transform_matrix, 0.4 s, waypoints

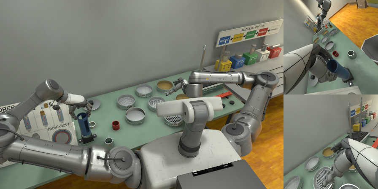R 618 -180 942, 55 53 -64, 70 -72 0, 104, tips 9 -10 133, 25 112 135, 7 113 135, -11 113 131. L 506 362 946, 0 1 -100, -25 97 1, 44, tips 14 -21 134, 26 -81 135, 6 -81 135, -11 -43 69. Base. Camera -304 260 1711, 75 -20 -63, -26 -97 1
right matrix: 0.461 0.697 0.550 0.618 0.449 -0.717 0.532 -0.180 0.765 0.002 -0.643 0.942; gripper: 0.104; thumb: 0.009 -0.010 0.133; index: 0.025 0.112 0.135; middle: 0.007 0.113 0.135; ring: -0.011 0.113 0.131
left matrix: -0.969 -0.247 0.003 0.506 -0.247 0.969 0.009 0.362 -0.005 0.008 -1.000 0.946; gripper: 0.044; thumb: 0.014 -0.021 0.134; index: 0.026 -0.081 0.135; middle: 0.006 -0.081 0.135; ring: -0.011 -0.043 0.069
base: 0.000 0.000 0.000

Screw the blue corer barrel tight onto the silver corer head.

right matrix: 0.456 0.698 0.553 0.618 0.450 -0.717 0.533 -0.180 0.768 0.006 -0.641 0.942
left matrix: -0.811 0.585 0.003 0.506 0.585 0.811 0.008 0.361 0.002 0.008 -1.000 0.946; gripper: 0.029; thumb: 0.017 -0.056 0.123; index: 0.024 -0.062 0.130; middle: 0.006 -0.062 0.129; ring: -0.011 -0.043 0.065
